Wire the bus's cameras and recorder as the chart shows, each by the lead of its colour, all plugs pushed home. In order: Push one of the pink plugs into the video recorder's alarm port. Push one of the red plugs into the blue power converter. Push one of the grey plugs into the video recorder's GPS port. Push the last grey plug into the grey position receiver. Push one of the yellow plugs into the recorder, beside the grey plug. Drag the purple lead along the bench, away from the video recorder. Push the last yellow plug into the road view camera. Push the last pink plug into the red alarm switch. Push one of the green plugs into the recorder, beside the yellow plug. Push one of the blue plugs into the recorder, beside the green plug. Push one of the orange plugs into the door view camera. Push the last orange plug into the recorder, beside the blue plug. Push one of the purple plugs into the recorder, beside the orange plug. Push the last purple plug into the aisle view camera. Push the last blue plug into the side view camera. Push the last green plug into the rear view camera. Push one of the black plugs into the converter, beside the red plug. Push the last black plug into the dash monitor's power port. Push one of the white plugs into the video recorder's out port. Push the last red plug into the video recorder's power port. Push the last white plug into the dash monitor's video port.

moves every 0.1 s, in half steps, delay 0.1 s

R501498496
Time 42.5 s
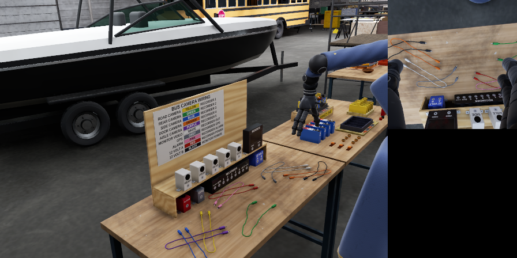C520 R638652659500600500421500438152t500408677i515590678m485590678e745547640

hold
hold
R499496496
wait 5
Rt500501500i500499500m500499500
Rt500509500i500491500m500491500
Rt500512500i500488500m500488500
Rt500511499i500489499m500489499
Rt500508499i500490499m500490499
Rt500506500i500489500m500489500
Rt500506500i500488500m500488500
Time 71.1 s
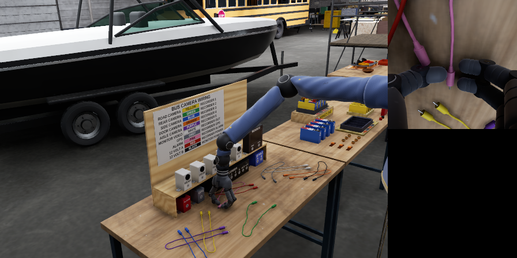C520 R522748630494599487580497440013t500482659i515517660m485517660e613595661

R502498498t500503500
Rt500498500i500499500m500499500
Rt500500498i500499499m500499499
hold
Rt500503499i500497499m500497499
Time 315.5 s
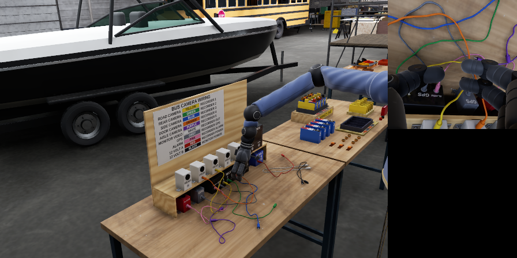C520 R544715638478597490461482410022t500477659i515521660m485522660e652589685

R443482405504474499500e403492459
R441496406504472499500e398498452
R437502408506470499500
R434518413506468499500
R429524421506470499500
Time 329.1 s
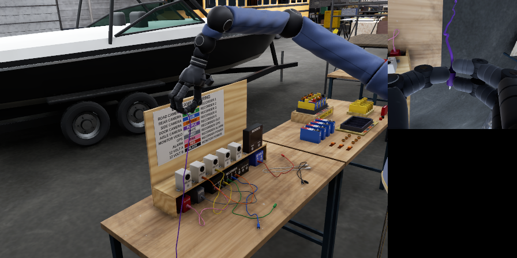C520 R482588546464593487438466429003t500485659i515509660m485512661e600517622

hold
hold
hold
hold
hold
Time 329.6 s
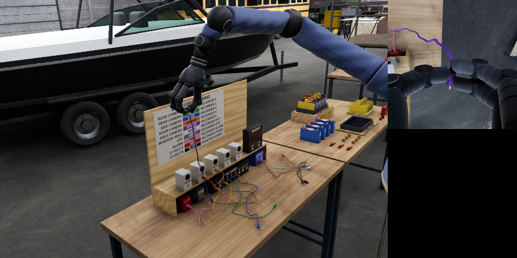C520 R482588546464593487438466429003t500485659i515509660m485512661e600517622

hold
hold
hold
hold
hold
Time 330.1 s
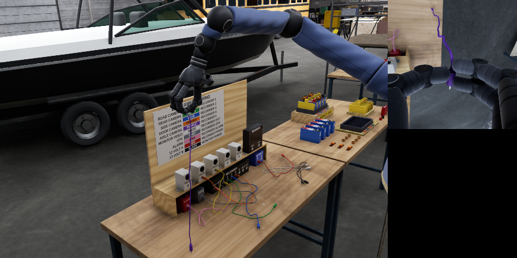C520 R482588546464593487438466429003t500485659i515509660m485512661e600517622

hold
hold
hold
hold
hold
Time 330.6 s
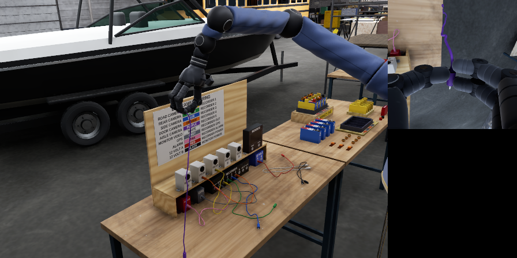C520 R482588546464593487438466429003t500485659i515509660m485512661e600517622

hold
hold
hold
hold
hold
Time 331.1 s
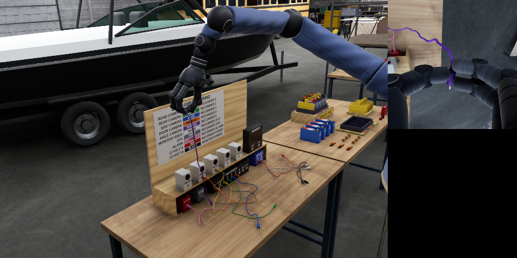C520 R482588546464593487438466429003t500485659i515509660m485512661e600517622

hold
hold
hold
hold
hold
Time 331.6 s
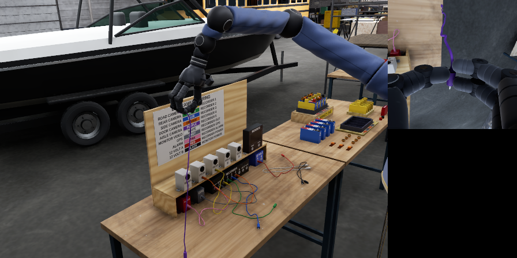C520 R482588546464593487438466429003t500485659i515509660m485512661e600517622

hold
hold
hold
hold
hold
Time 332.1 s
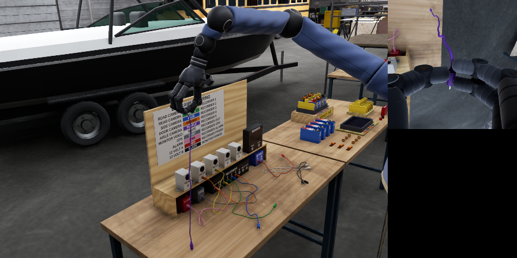C520 R482588546464593487438466429003t500485659i515509660m485512661e600517622

hold
hold
hold
hold
hold
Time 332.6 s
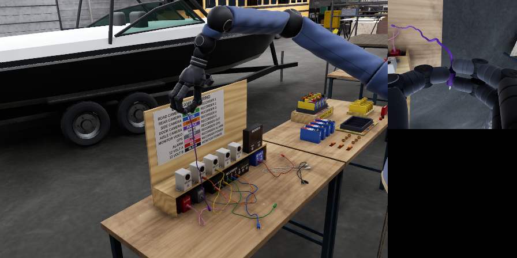C520 R482588546464593487438466429003t500485659i515509660m485512661e600517622

hold
hold
hold
hold
hold
